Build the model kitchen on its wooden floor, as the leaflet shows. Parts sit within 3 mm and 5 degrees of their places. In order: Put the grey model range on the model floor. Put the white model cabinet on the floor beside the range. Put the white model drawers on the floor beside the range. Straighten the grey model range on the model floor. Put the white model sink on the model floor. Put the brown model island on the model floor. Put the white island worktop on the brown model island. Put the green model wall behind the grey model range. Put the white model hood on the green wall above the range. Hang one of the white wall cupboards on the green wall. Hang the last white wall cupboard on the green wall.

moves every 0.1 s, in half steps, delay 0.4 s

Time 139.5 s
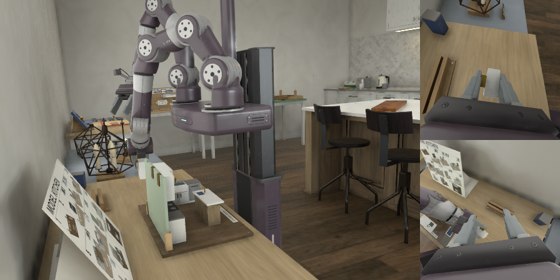C512 R408537589467574442413500549058e456432608 L428586583480574565596501529038e457479537

L557444392502500500500
L559444392502500500500
L551448391502498498500
L539456392502496498500
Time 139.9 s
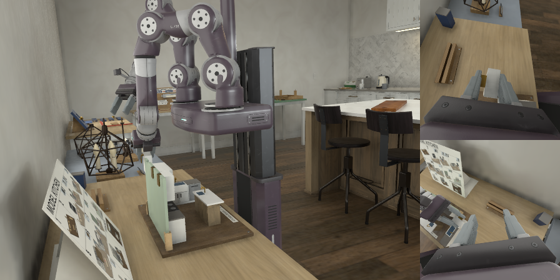C512 R408537589467574442413499549058e456432608 L438576563479573565596501529038e462466521

L520470402500494498500
L506484418500494500500
L499502445500494500500
L497516471
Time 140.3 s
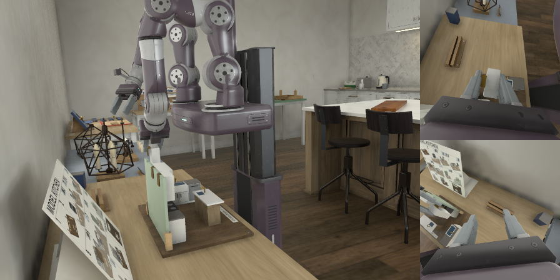C512 R408537589467574442413500549058e456432608 L450563538478571567595501531038e470454502

L499514490
hold
hold
hold
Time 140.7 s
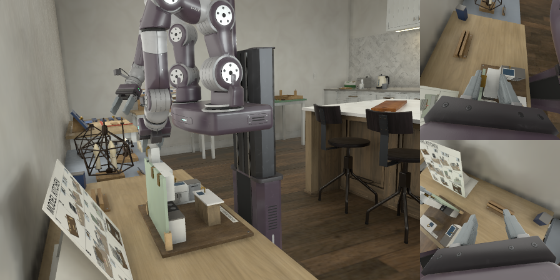C512 R408537589467574442413499549058e456432608 L451561523475571566594501535038e474451489

hold
L500500496502500502500
L500504496
L500508498
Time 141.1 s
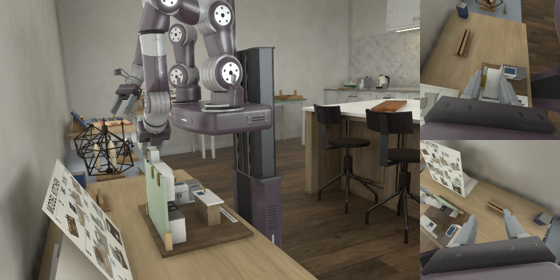C512 R408537589467574442413499549058e456432608 L451562522475571566594501535038e473453488

L500510500
L502510500
L502510500
L502510500
